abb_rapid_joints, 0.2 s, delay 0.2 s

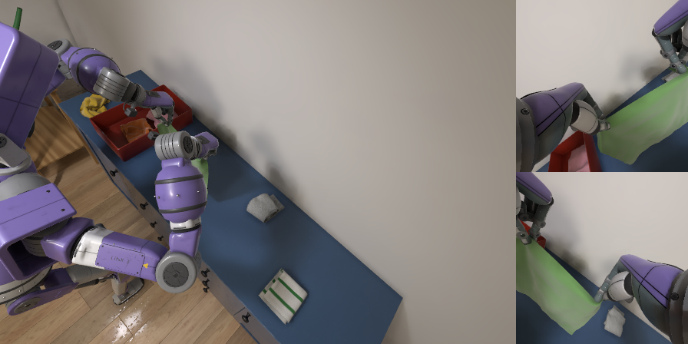R joints 100 63 -41 121 72 -91 42, 492 -238 312, 7 5 -100, 99 12 8, 0, tips 6 50 123, 19 37 120, 6 47 63, -10 43 56. L joints 126 19 -74 109 63 -95 78, 496 -53 315, 8 -6 -100, -99 15 -9, 0, tips 18 -41 125, 17 -52 126, 6 -45 63, -10 -43 56. Torso joints 419. Base. Camera 180 -614 1000, 49 26 -83, 67 -73 16
T_ROB_R: MoveAbsJ [100.2,63.4,-41.1,121.0,72.4,-91.4,42.4], vmax, fine, tool0;
T_ROB_R: g_MoveTo 0.0;
T_ROB_R: Set_thumb [6.5,49.8,122.6];
T_ROB_R: Set_index [19.2,37.0,119.9];
T_ROB_R: Set_middle [6.4,47.2,63.4];
T_ROB_R: Set_ring [-10.0,42.7,55.9];
T_ROB_L: MoveAbsJ [126.3,18.7,-74.0,108.8,63.1,-95.4,77.9], vmax, fine, tool0;
T_ROB_L: g_MoveTo 0.0;
T_ROB_L: Set_thumb [18.3,-41.5,124.7];
T_ROB_L: Set_index [16.5,-51.7,125.7];
T_ROB_L: Set_middle [6.4,-44.9,63.0];
T_ROB_L: Set_ring [-10.3,-42.7,56.2];
Set_torso [419.1];
Set_base [0.0,0.0,0.0];

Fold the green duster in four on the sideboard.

T_ROB_R: MoveAbsJ [98.3,64.9,-42.0,125.1,70.1,-91.9,44.5], vmax, fine, tool0;
T_ROB_R: Set_thumb [16.7,69.4,115.1];
T_ROB_R: Set_index [21.3,28.1,114.9];
T_ROB_R: Set_middle [6.5,44.8,63.0];
T_ROB_R: Set_ring [-10.0,42.2,56.0];
T_ROB_L: MoveAbsJ [125.5,18.3,-75.4,110.8,62.5,-96.6,78.4], vmax, fine, tool0;
T_ROB_L: Set_thumb [17.3,-63.6,115.1];
T_ROB_L: Set_index [20.7,-27.9,115.0];
T_ROB_L: Set_middle [6.4,-44.2,63.7];
T_ROB_L: Set_ring [-10.2,-42.7,56.1];
Set_base [0.2,0.0,0.0];
